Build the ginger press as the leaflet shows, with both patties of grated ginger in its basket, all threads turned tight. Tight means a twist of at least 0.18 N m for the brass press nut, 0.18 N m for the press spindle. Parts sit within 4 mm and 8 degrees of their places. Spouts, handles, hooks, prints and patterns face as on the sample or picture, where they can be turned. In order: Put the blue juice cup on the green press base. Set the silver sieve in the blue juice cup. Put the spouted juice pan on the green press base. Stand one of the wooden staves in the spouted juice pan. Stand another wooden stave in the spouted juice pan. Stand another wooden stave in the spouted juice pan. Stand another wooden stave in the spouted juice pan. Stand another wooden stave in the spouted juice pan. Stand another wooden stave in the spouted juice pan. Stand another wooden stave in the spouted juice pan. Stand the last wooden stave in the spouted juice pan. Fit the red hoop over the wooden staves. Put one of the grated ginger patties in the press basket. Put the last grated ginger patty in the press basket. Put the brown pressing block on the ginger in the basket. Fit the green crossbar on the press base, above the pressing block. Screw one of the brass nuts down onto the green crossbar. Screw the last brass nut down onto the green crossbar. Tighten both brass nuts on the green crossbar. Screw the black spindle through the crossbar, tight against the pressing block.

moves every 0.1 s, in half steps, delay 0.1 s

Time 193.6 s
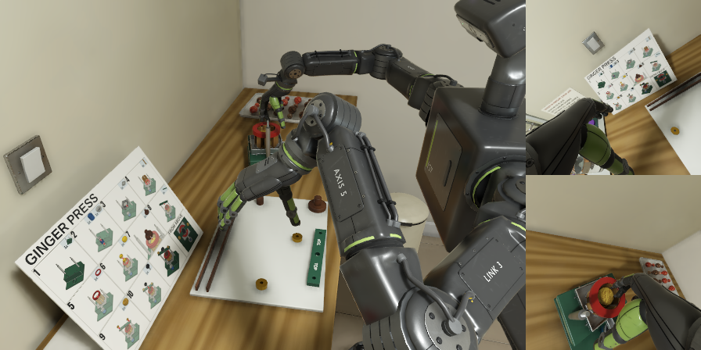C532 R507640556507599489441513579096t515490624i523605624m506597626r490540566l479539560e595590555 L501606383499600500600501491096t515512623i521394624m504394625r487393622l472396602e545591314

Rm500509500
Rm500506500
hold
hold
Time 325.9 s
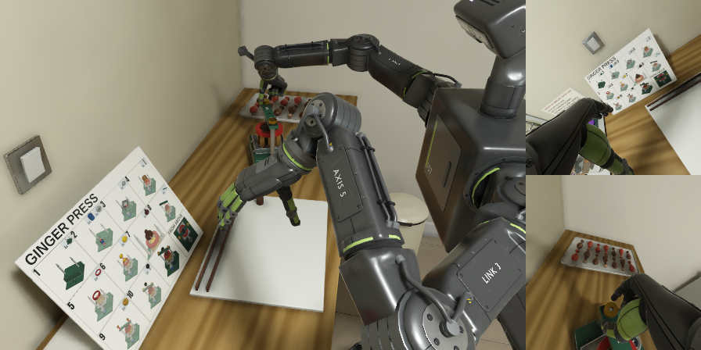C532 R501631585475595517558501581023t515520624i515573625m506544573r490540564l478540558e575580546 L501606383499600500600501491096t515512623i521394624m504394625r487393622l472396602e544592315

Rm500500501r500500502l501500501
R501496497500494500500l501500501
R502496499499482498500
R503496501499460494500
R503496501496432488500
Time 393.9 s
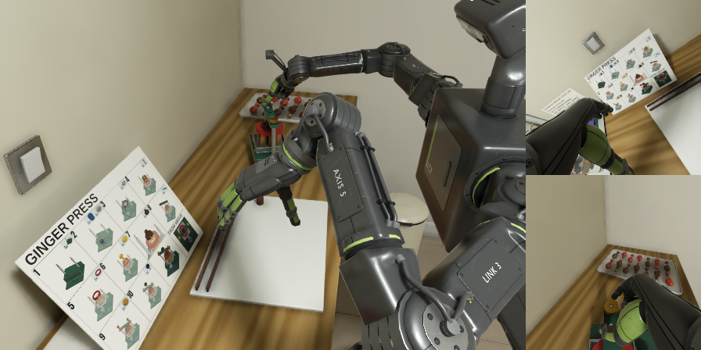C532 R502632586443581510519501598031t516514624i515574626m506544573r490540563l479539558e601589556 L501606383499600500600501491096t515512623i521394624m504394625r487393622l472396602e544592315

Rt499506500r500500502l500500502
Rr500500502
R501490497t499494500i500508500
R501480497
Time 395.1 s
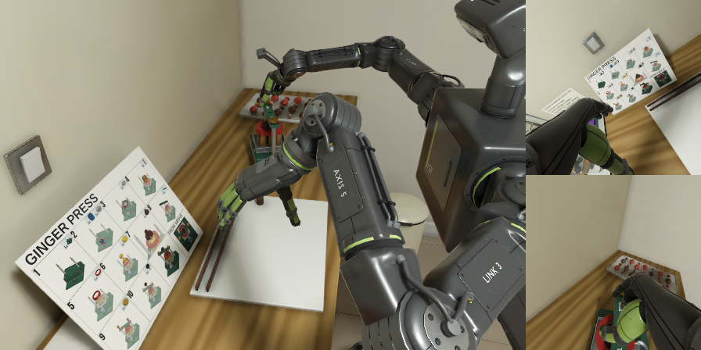C532 R497625562456590508496489599036t515512624i515582626m506543574r490540566l478539560e593583554 L501606383499600500600501491096t515512623i521394624m504394625r487393622l472396602e544592315

R480532380510464475500
R482536381510462475500
R486540384508460476500
R490542384506460477500e443488473
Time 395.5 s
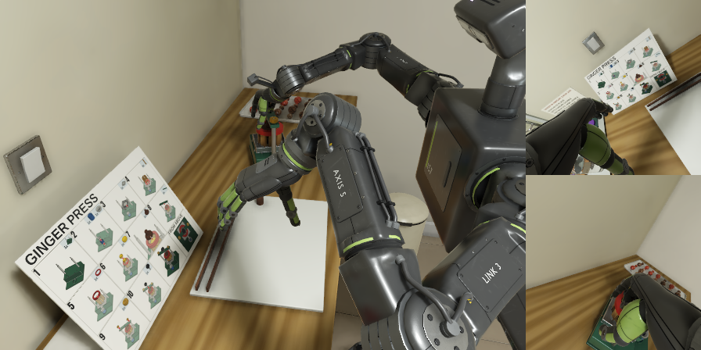C532 R493634536472596505466485593036t515512624i515582626m506543574r490540566l478539560e581579549 L501606383499600500600501491096t515512623i521394624m504394625r487393622l472396602e544592315

R495548384504460478500e442488469
R498552386503460479500e443494466
R506554392500462478500e444502465
R512554400499464480500e453506470
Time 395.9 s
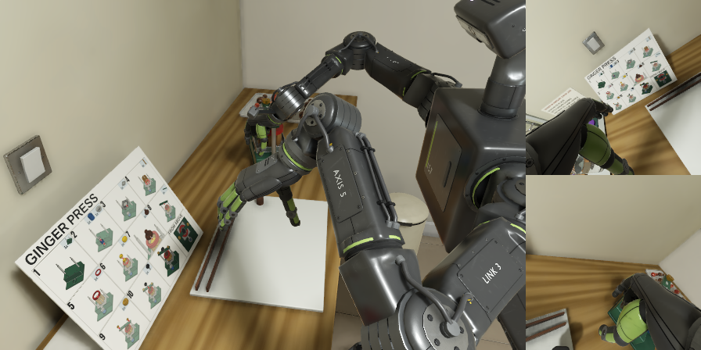C532 R493646510488599502438491578036t515512624i515582626m506543574r490540566l478539560e568578541 L501606383499600500600501491096t515512623i521394624m504394625r487393622l472396602e544592315

R513550415497468486500e459512472
R516546434498474487500e469512480
R513536455498482492500
R508526476498490496500
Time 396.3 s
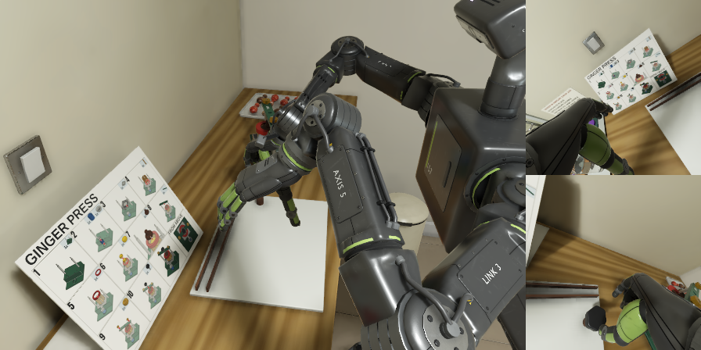C532 R496656495498600500423498564036t515512624i515582626m506543574r490540566l478539560e561580536 L501606383499600500600501491096t515512623i521394624m504394625r487393622l472396602e544592315

R506516490499496498500
hold
hold
hold
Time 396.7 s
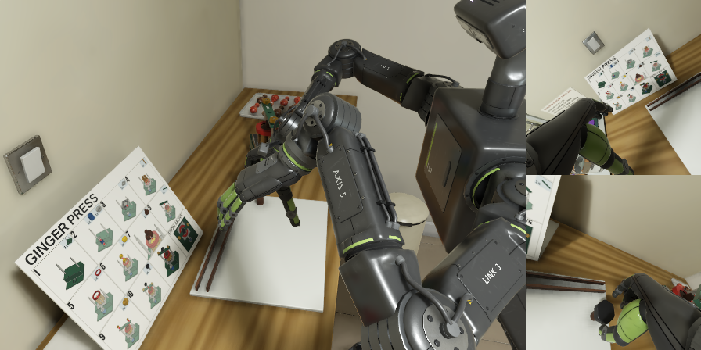C532 R497658494499600500422499563036t515512624i515582626m506543574r490540566l478539560e560582536 L501606383499600500600501491096t515512623i521394624m504394625r487393622l472396602e544592315

hold
hold
R501498502
hold
R501498502
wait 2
R502504499
R504512498
R504520498498500501500
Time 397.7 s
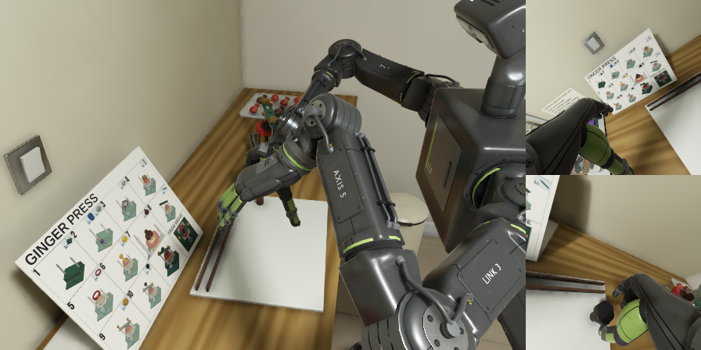C532 R497659494499600500422499563036t515512624i515582626m506543574r490540566l478539560e560582536 L501606383499600500600501491096t515512623i521394624m504394625r487393622l472396602e544592315

R504526498t500504500i500496500
R503522501t500506500i500495500l501500499
R502514499t500504500i500496500l501500500
R502506499t500506500i500495500m500500499r500500499l500500499
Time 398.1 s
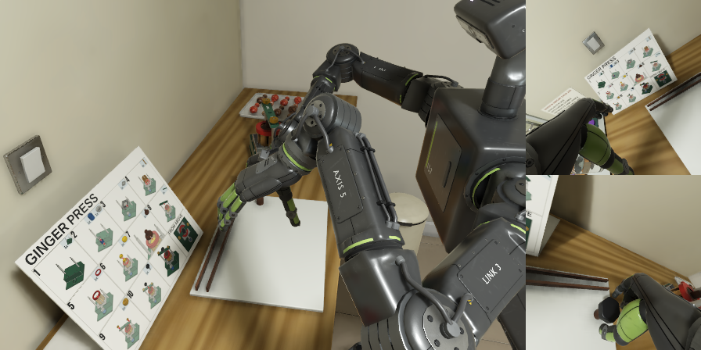C532 R497664494498600499422499563030t515515624i515578626m506543574r490540566l479539560e559585536 L501606383499600500600501491096t515512623i521394624m504394625r487393622l472396602e544592315

Rt500499500i500499500m500501500r500500501l500500501
Rt500499500r500500501l500500501
Rt500504500i500495500m500500501
Rt500504500r500500499l500500499
Rt500505500r500500499l500500499
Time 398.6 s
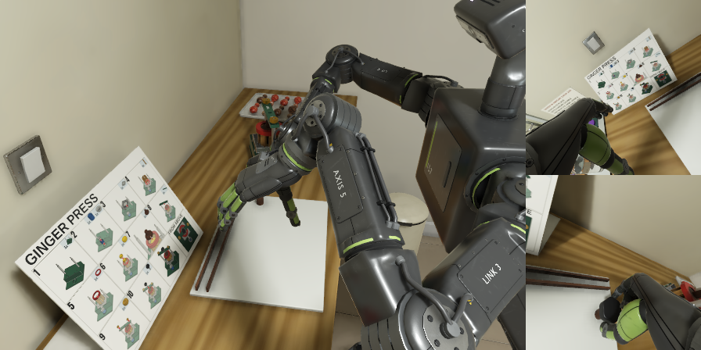C532 R497665494498600499422499563026t515518624i515575626m506544574r490540567l479539560e559585536 L501606383499600500600501491096t515512623i521394624m504394625r487393622l472396602e544592315

Ri500496499
Rt500510498i501490498m500500497r500500498l501500498
Rt501516497i502483496r500500497l501500497
Rt501518496i502483496m500500497
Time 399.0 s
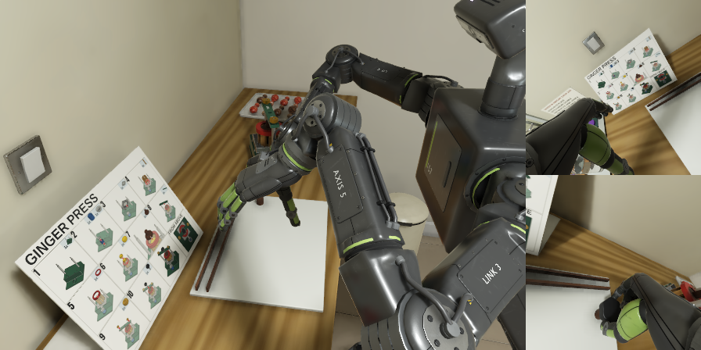C532 R497665494498600499422499563024t515520624i515573625m506543572r490540564l479539558e559585536 L501606383499600500600501491096t515512623i521394624m504394625r487393622l472396602e544592315

Rt501518496i502482496m500500497r500500497l501500497
Rm500500497r500500497
Rm500500497l501500498
Rm500500497r500500497l500500498
hold
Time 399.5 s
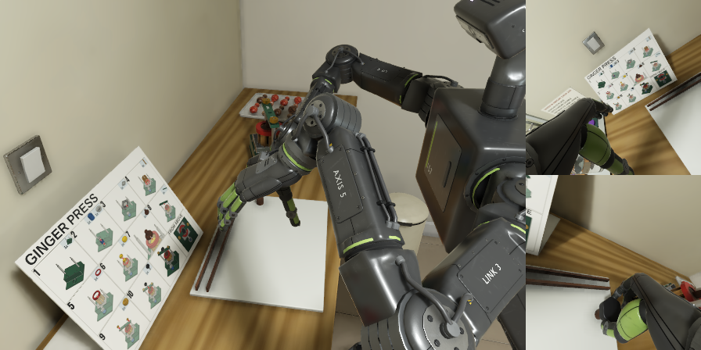C532 R497665494498600499422499563023t515520624i515573625m506544568r490540560l479539555e559585536 L501606383499600500600501491096t515512623i521394624m504394625r487393622l472396602e544592315

R502488499m500500497r500501497l500500498
R502478499
R503466501m500500497l500501498e504478500
R504456503
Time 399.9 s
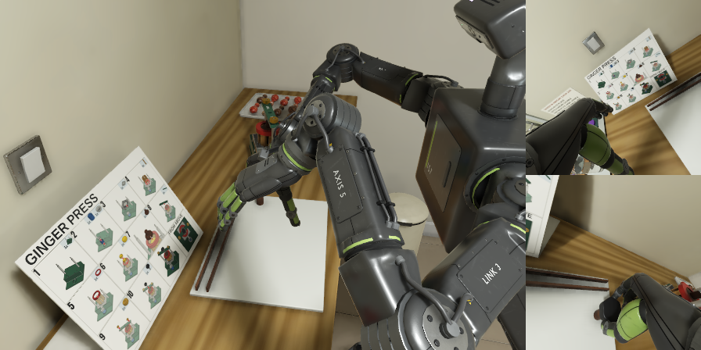C532 R497661494498600499422499563023t515520624i515573625m506544565r490541558l479539552e560583536 L501606383499600500600501491096t515512623i521394624m504394625r487393622l472396602e544592315

R502452508m500501498r499501499
R501456520500498500500
R500450540499494498500m500501499l500501499
R500442558500492500500r500501499
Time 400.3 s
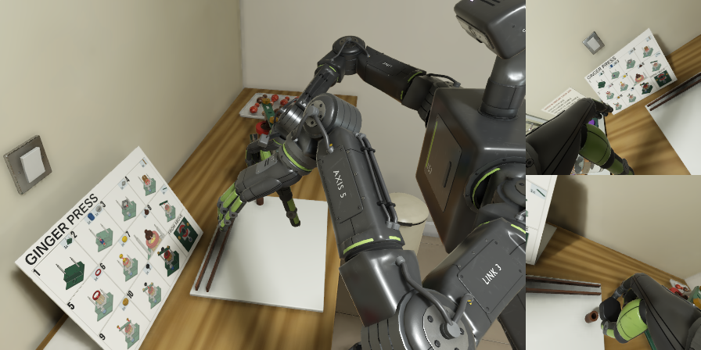C532 R497651499499600499421500561024t515520624i515573625m506545563r490541557l478540551e566579540 L501606383499600500600501491096t515512623i521394624m504394625r487393622l472396602e544592315

R500436576500490500500
R500430588500488500500e571488538
R499430595500488500500e571492534
R501432596501486502500e566502529
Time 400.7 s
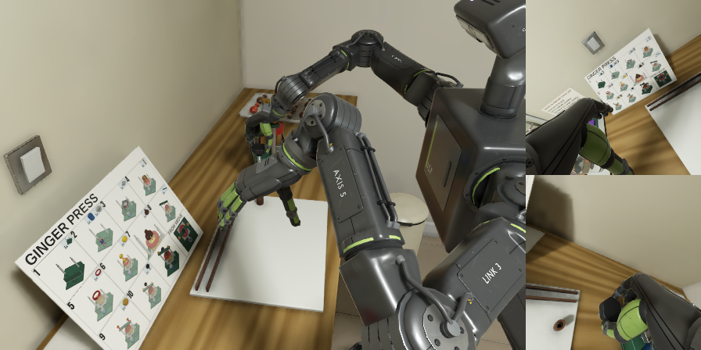C532 R496637517499600498416500554024t515520624i515573625m506545563r490542556l478541551e581577548 L501606383499600500600501491096t515512623i521394624m504394625r487393622l472396602e544592315

R503438599501486502500e559508524
R506440600502486499500
R510446603502486499500
R514450603501486502500
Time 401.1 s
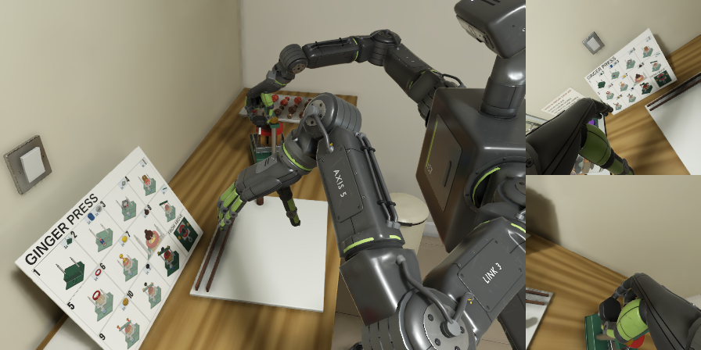C532 R497624540499600499411500545024t515520624i515573625m506545563r490542556l478541551e593579553 L501606383499600500600501491096t515512623i521394624m504394625r487393622l472396602e544592315

R520460602501486502500
R527468596503488501500
R528482578502490499500
R525494559502492499500
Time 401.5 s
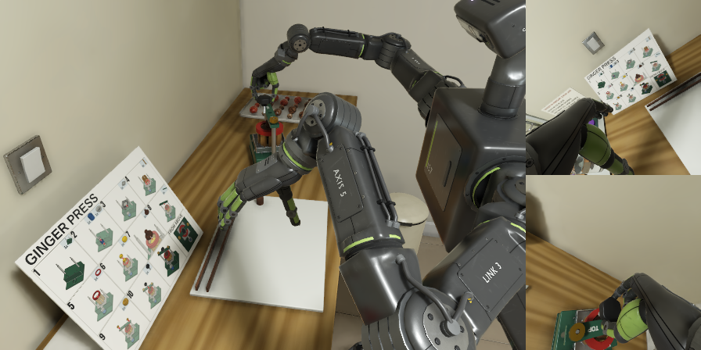C532 R502618561498600498407499537024t515520624i515573625m506545563r490542556l478541551e600583555 L501606383499600500600501491096t515512623i521394624m504394625r487393622l472396602e544592315

R521504537
R517506516500498500500
R509502504
R504498498
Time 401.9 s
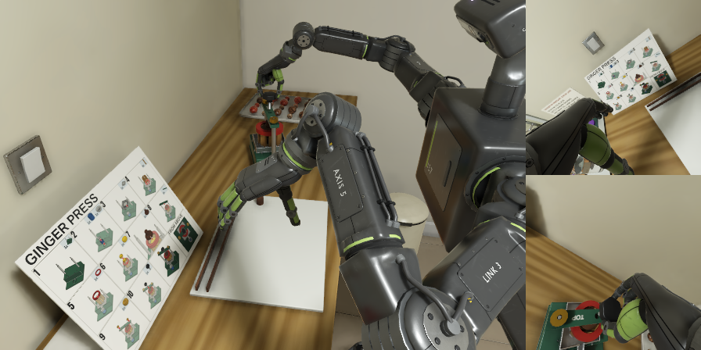C532 R505619566499600498406499535024t515520624i515573625m506545563r490542556l478541551e603585556 L501606383499600500600501491096t515512623i521394624m504394625r487393622l472396602e544592315

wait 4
R503496496
hold
R503496496
hold
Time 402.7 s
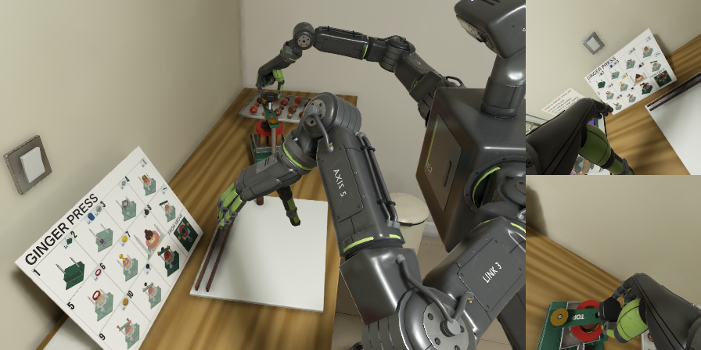C532 R505619566499600498406499535024t515520624i515573625m506545563r490542556l478541551e603585556 L501606383499600500600501491096t515512623i521394624m504394625r487393622l472396602e544592315

hold
R503502496
R503506496
R503508496499500498500
R503508496
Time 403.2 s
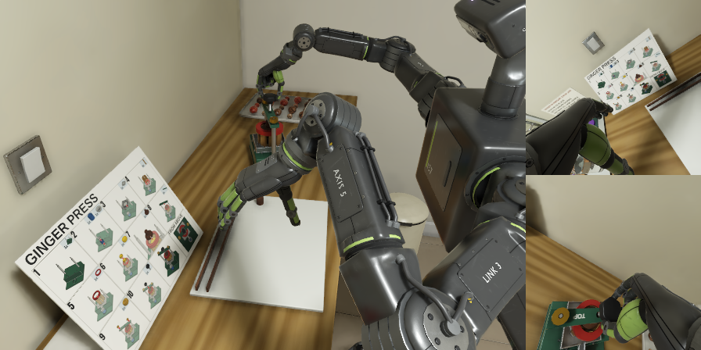C532 R505621566499600498406500535024t515520624i515573625m506545563r490542556l478541551e603586556 L501606383499600500600501491096t515512623i521394624m504394625r487393622l472396602e544592315

R503508496
R503510496
hold
hold
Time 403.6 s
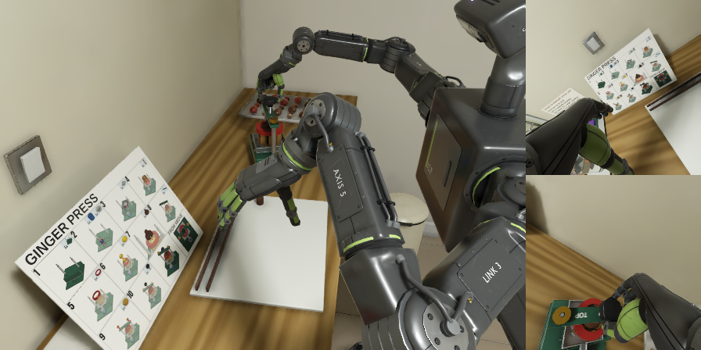C532 R505623566499600498406500535024t515521624i515573625m506545563r490542556l478541551e604586556 L501606383499600500600501491096t515512623i521394624m504394625r487393622l472396602e544592315

R504500498502508499500
R504500498503518501500
R504500498501536502500e495490498
R505500497500552500500
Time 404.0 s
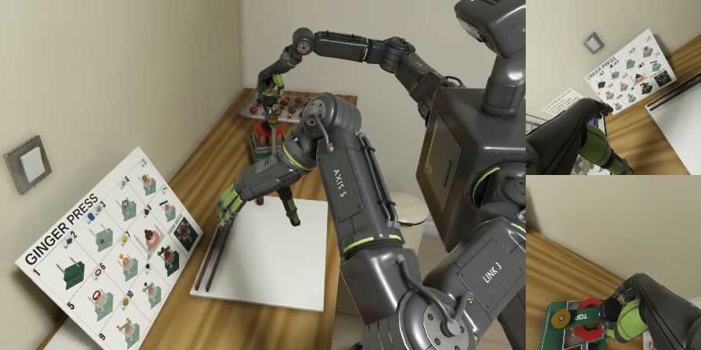C532 R505623566498600499412499548024t514521624i515574625m506545563r490542556l478541551e603585556 L501606383499600500600501491096t515512623i521394624m504394625r487393622l472396602e544592315

R505500497502560499500
R504500498502560499500t502512498i501486497r500501500
R504500498501544497500t500504499i500495499
R505500497499528498500t500499500i500501500r500499500
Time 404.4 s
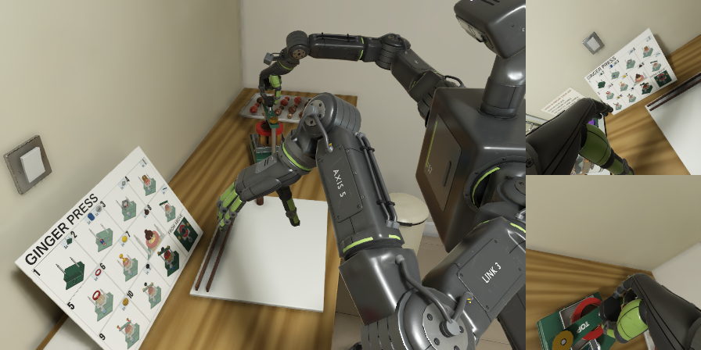C532 R505623566499600500438500578024t515521624i515575625m506545563r490543556l478541551e598582555 L501606383499600500600501491096t515512623i521394624m504394625r487393622l472396602e544592315

R505494497492514493500t499496500i500503500r500499500
R505488497485504488500t499494500i500504500
R504484498479500486500t500491500i500506500m500499505r500499504l500499501
R502484499477500485500i500505500m500498507l500498505
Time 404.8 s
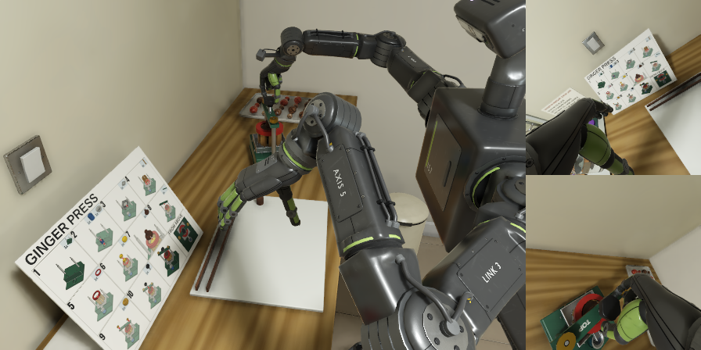C532 R506622566506599489443512582032t514516624i515581626m506544564r490541557l478541551e594580554 L501606383499600500600501491096t515512623i521394624m504394625r487393622l472396602e544592315

R501486497477500485500i500504500m500499509r500499508e469478487
R503490496480500488500i500500499m500500506
R520492499489500492500i500498500m500501504l501500504
R538498501r500500502l501500504
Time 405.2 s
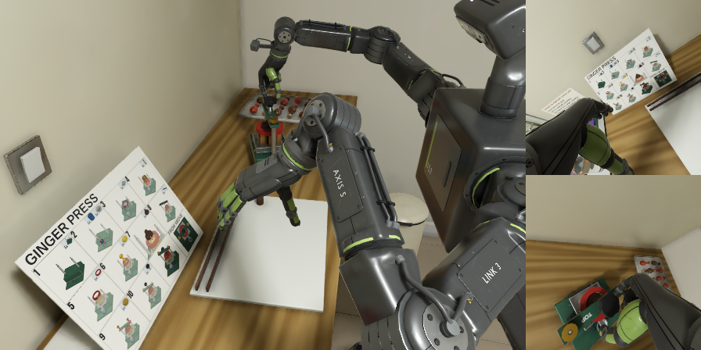C532 R507620565516596476445529579039t515511624i515586625m506543573r490540564l478539556e590577552 L501606383499600500600501491096t515512623i521394624m504394625r487393622l472396602e544592315

R546498490i500495500m500500502
R544498476i500493500r500500501
R528498463i501492500
R513498455i501493500
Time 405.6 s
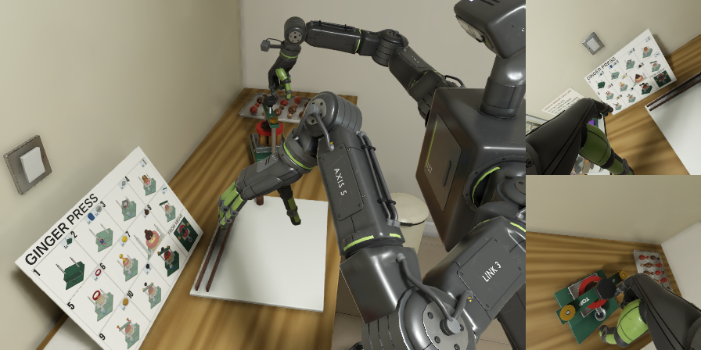C532 R516620562516596476445529579037t515511624i514582625m506543574r490540566l479539559e598580554 L502606383499600500600501491096t515512623i521394624m504394625r487393622l472396602e544592315

R495498455i501498500
R478498457
R465500471i502502501
R457500486i501504501e461478486
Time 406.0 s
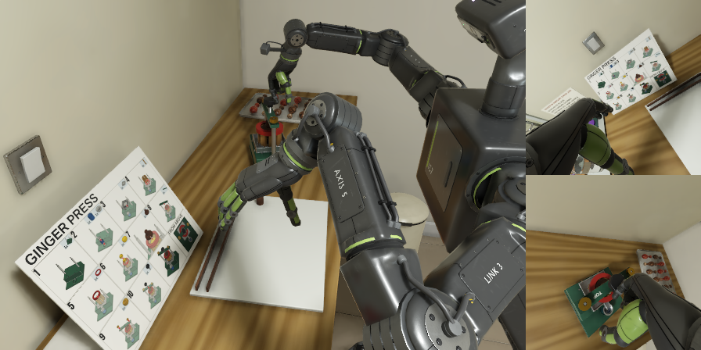C532 R512620554516596476446529579034t515511624i515577625m506543574r490540566l479539559e594579553 L501606383499600500600501491096t515512623i521394624m504394625r487393622l472396602e544592315

R460500505i501506501e461480486
R466500522i500507500e470490489
R479500533i500506500e476498492
R493500539i499506500e487498496
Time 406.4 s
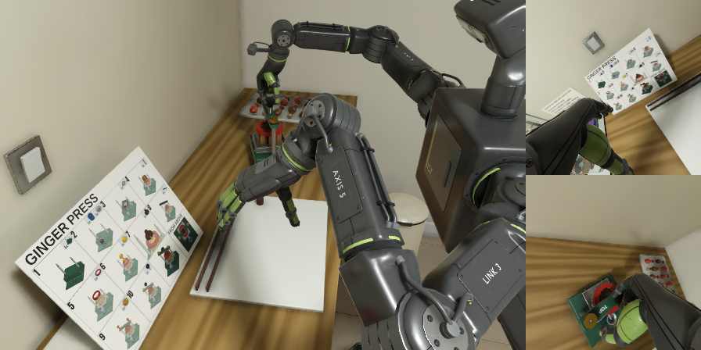C532 R504621557516596476445529578036t515511624i517580626m506543574r490540566l479539559e587576551 L501606383499600500600501492096t515512623i521394624m504394625r487393622l472396602e544592315

R510498542
R526498538
R539500527i497500499
R546500510i497497499
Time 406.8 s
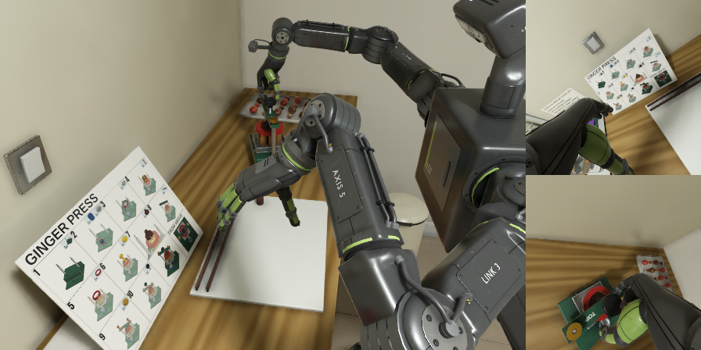C532 R507621565516596476445529578040t515511624i516588626m506543574r490540566l479539559e590577552 L501606383499600500600501491096t515512623i521394624m504394625r487393622l472396602e544592314

R546498493i498495499
R540496477i500494500
R527496464i501495500
R511498456i501495501
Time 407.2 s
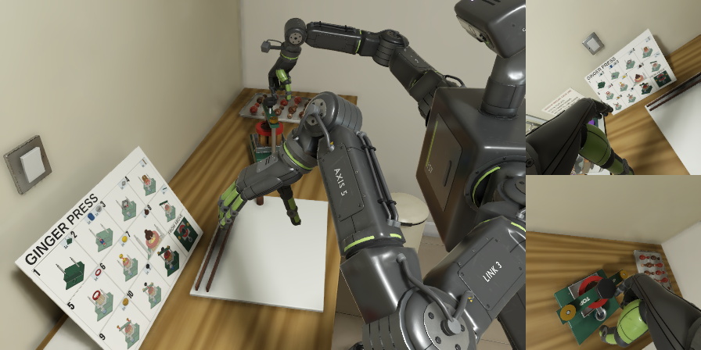C532 R516621562516596476445529579038t515511624i513584625m506543574r490540566l479539559e598581555 L502606383499600500600501491096t515512623i521394624m504394625r487393622l472396602e544592315

R495498455i501497501
R481500458i502499501
R467500470
R459500485i502503500e461478486
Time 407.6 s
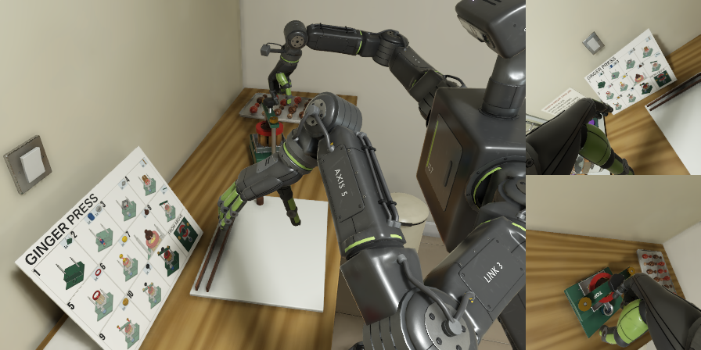C532 R512621554516596476445529579035t515511624i514578626m506543574r490540566l479539559e594579553 L502606383499600500600501491096t515512623i521394624m504394625r487393622l472396602e544592315

R458500506i502504500
R463500521i501505500
R479500533i500506500
R494498541i499505499
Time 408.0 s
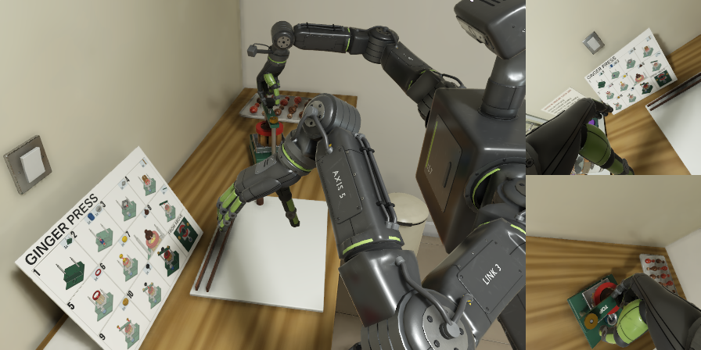C532 R504622557516596476445529578036t515511624i517580626m506543574r490540566l479539559e587576551 L501606383499600500600501492096t515512623i521394624m504394625r487393622l472396602e544592315

R510498542
R526500538
R539500527i498500500
R542498512i498497500
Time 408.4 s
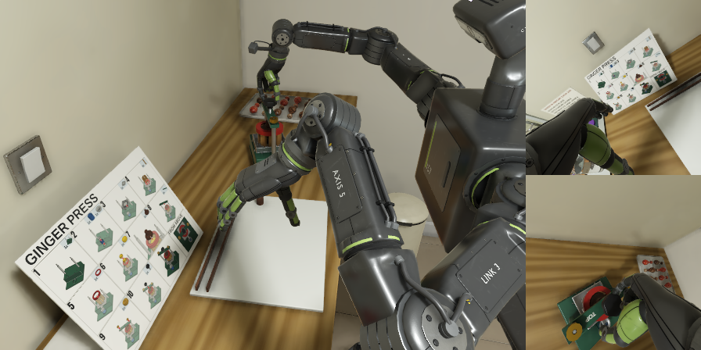C532 R507622565516596476445529578040t515511624i516588625m506543574r490540566l479539559e590578552 L501606383499600500600501491096t515512623i521394624m504394625r487393622l472396602e544592315

R530498501i498495501
R512496496i499495501
Ri500495501
Ri501495500
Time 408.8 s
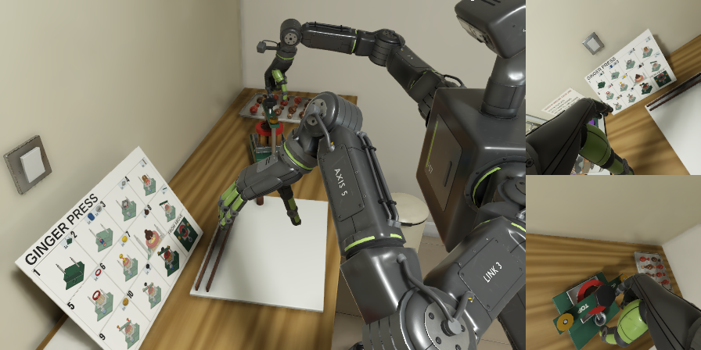C532 R511622566516596476445529579038t515511624i513585626m506543574r490540566l479539559e593579553 L501606383499600500600501491096t515512623i521394624m504394625r487393622l472396602e544592315

R504498496
R516496487i502495500
R528494475
R526496462i502494500
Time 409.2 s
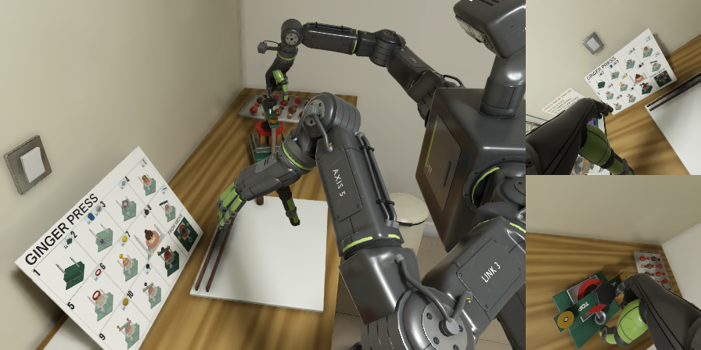C532 R514622564516596476446529579038t515511624i514585625m506543574r490540566l479539559e596580554 L501606384499600500600501491096t515512623i521394624m504394625r487393622l472396602e544592315

R515496454
R497496450i503495500e496490497
R479498455
R465498471i502501500
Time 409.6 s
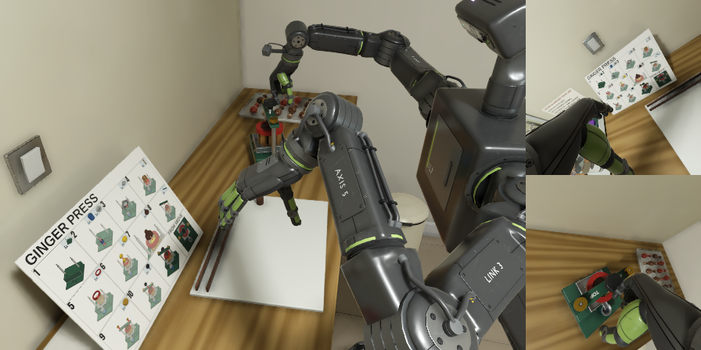C532 R514622555516596476446529579034t515511624i516577625m506543574r490540566l479539559e596579554 L502606383499600500600501491096t515512623i521394624m504394625r487393622l472396602e544592314

R460500487i501503500
R461500506i500505500
R468498521i499505500
R481498532
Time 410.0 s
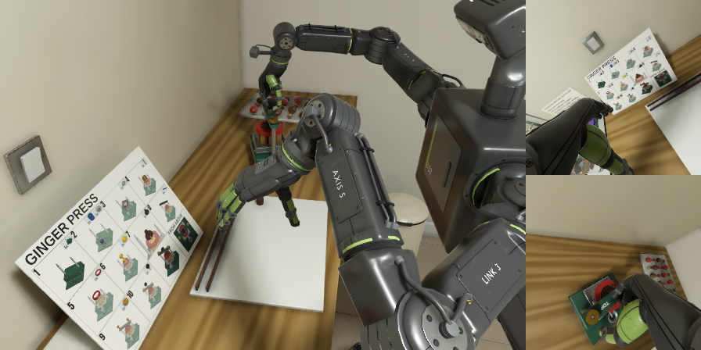C532 R505622555516596476445529578035t515511624i517580625m506543574r490540566l479539559e588577551 L501606383499600500600501492096t515512623i521394624m504394625r487393622l472396602e544592315

R493498539i498504500
R509498540
R526500538
R540500527i497500500
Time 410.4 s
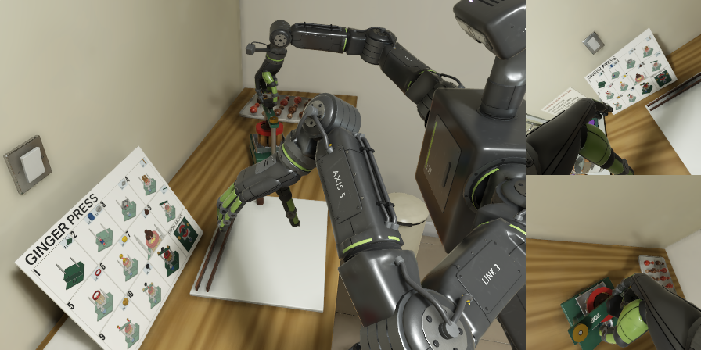C532 R505622563516596476445529578039t515511624i516586625m506543574r490540566l479539559e588577551 L501606383499600500600501492096t515512623i521394624m504394625r487393622l472396602e544592315

R547498512
R546498493i499495501
R539498476i500495501e536504509
R526496462i501495500e525502505
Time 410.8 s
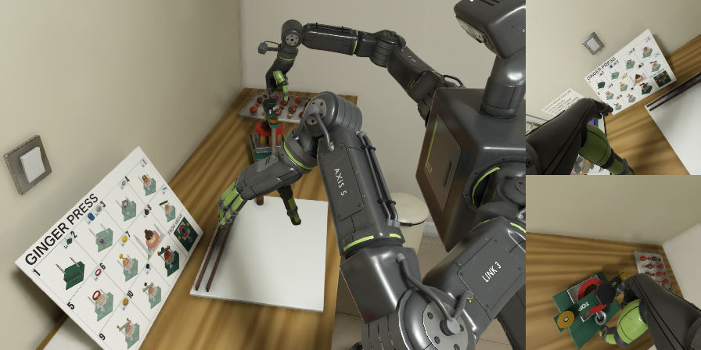C532 R514623564516596476445529579038t515511624i513585626m506543574r490540566l479539559e597580554 L502606383499600500600501491096t515512623i521394624m504394625r487393622l472396602e544592315

R513496455
R498500456i502498500
R481500458
R464498469i502501500
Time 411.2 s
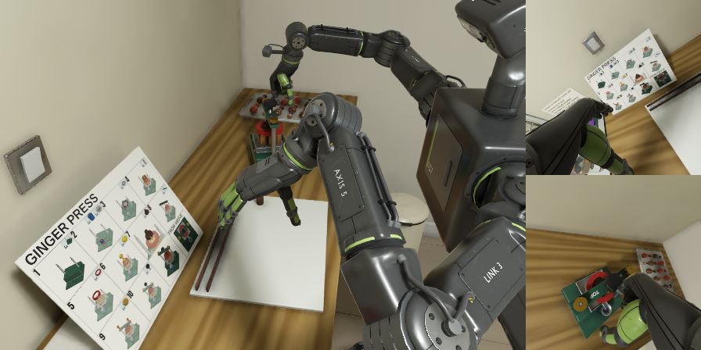C532 R514623555516596476446529579035t515511624i514579625m506543574r490540566l479539559e596580554 L502606383499600500600501491096t515512623i521394624m504394625r487393622l472396602e544592315

R457500486i502503500
R458500506i502505500
R466500522i501506500
R479498533i500506500
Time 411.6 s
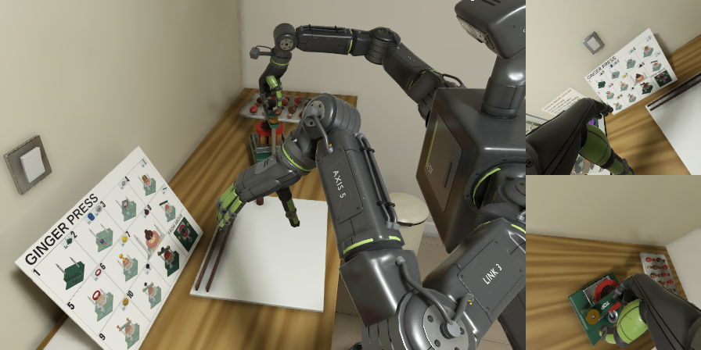C532 R505623555516596476445529579036t515511624i517581625m506543574r490540566l479539559e588577551 L501606383499600500600501492096t515512623i521394624m504394625r487393622l472396602e544592315

R493498539i499504500
R509498540i498504500
R525498537e519504506
R538500526e530504510
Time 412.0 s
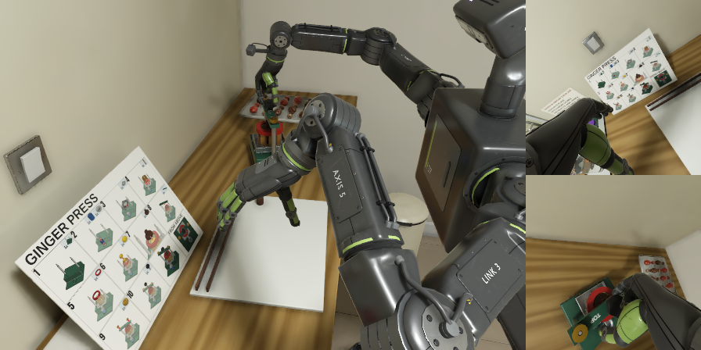C532 R505623563516596476445529578039t515511624i516587625m506543574r490540566l479539559e588577552 L501606383499600500600501491096t515512623i521394624m504394625r487393622l472396602e544592314

R546500510i498497500
R546498493i499496500
R537496477i499494500
R526496462i500494500
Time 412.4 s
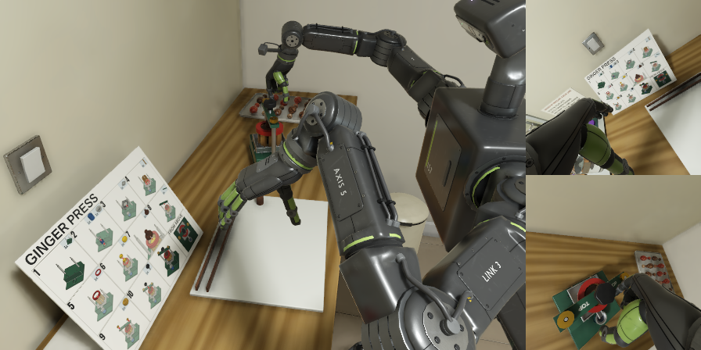C532 R514623564516596476445529579039t515511624i513586625m506543574r490540566l479539559e597580554 L502606383499600500600501491096t515512623i521394624m504394625r487393622l472396602e544592315

R513498455i501494500
R497498454i502496500
R478498457
R462500470i503501500
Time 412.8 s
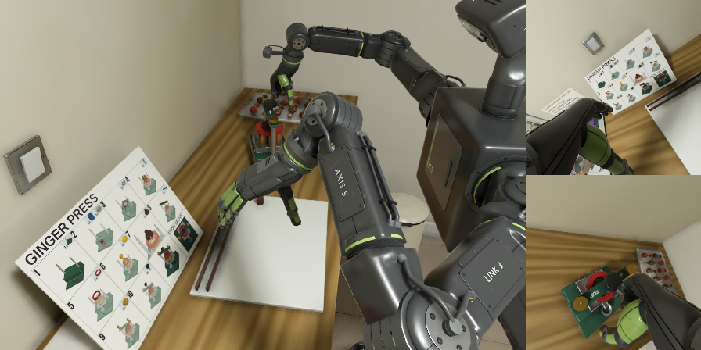C532 R515623555516596476446528579035t515511624i514578625m506543574r490540566l479539559e596580554 L502606383499600500600501491096t515512623i521394624m504394625r487393622l472396602e544592315

R455502487
R458502506i501505501
R465500520i500507501e469484487
R479498533i500507500
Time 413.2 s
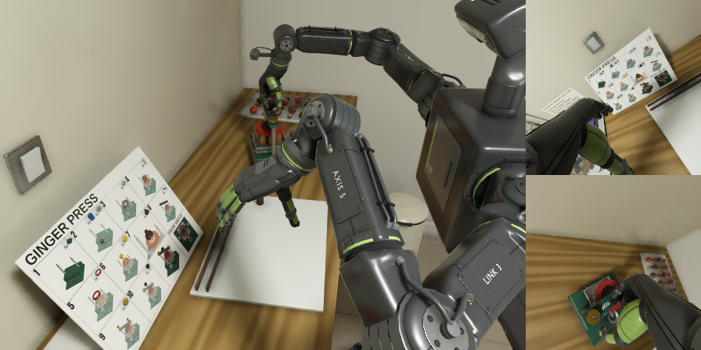C532 R505624555516596476445529579036t515511624i516580626m506543574r490540566l479539559e588577551 L501606383499600500600501492096t515512623i521394624m504394625r487393622l472396602e544592315

R493496539i499504500
R509498540
R525500537i498502500
R539500527i498499500
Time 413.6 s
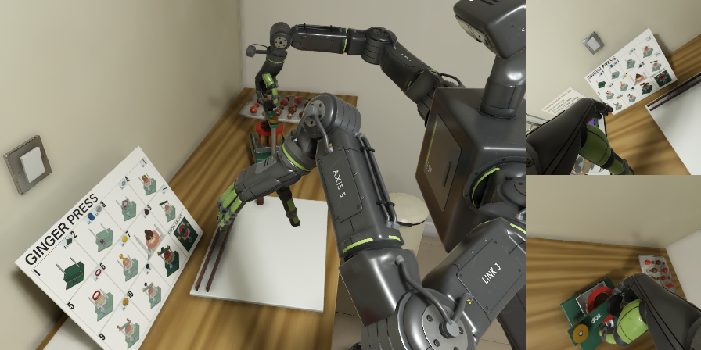C532 R505624563516596476445529578039t515511624i516587626m506543574r490540566l479539559e588577552 L501606383499600500600501491096t515512623i521394624m504394625r487393622l472396602e544592314

R543498514
R530498503i498495500
Ri499494500
hold
